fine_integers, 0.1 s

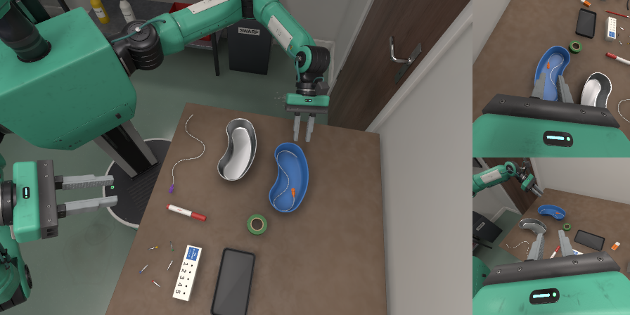R 513 5 400, 20 81 -55, 97 -24 0, 30. L 564 476 181, 53 -47 -71, -66 -75 -1, 24. Camera 765 109 809, -37 25 -89, 59 81 -2
51301,486,40016,-18449,-14382,-9978,2992,56429,47554,18059,25044,-9546,10407,2373

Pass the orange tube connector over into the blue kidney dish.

done
